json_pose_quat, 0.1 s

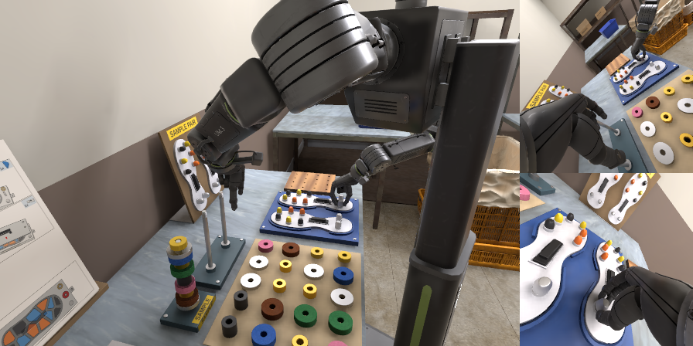R 223 -104 42, 0 1 -100, 100 9 0, 12, tips 10 25 104, 20 51 104, 5 49 105, -8 35 47, -18 35 43. L 262 340 239, 0 0 -100, -54 84 0, 38, tips 13 -5 104, 12 -73 105, 5 -36 63, -9 -33 55, -18 -33 50. Base. Camera -195 780 572, 61 -69 -40, -76 -65 -3
{"right": {"position": [0.223, -0.104, 0.042], "rotation": [0.003, -0.676, -0.737, -0.001], "gripper": 0.012, "thumb": [0.010, 0.025, 0.104], "index": [0.020, 0.051, 0.104], "middle": [0.005, 0.049, 0.105], "ring": [-0.008, 0.035, 0.047], "little": [-0.018, 0.035, 0.043]}, "left": {"position": [0.262, 0.340, 0.239], "rotation": [0.000, 0.280, -0.960, 0.001], "gripper": 0.038, "thumb": [0.013, -0.005, 0.104], "index": [0.012, -0.073, 0.105], "middle": [0.005, -0.036, 0.063], "ring": [-0.009, -0.033, 0.055], "little": [-0.018, -0.033, 0.050]}, "base": [0.000, 0.000, 0.000]}

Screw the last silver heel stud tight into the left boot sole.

{"right": {"position": [0.221, -0.104, 0.042], "rotation": [-0.002, -0.825, -0.566, 0.001], "gripper": 0.014, "index": [0.020, 0.053, 0.104], "middle": [0.005, 0.050, 0.105], "ring": [-0.008, 0.034, 0.047], "little": [-0.018, 0.035, 0.042]}, "left": {"position": [0.262, 0.341, 0.238], "rotation": [0.001, 0.280, -0.960, 0.001], "gripper": 0.037, "thumb": [0.012, -0.004, 0.104], "index": [0.012, -0.074, 0.105]}}
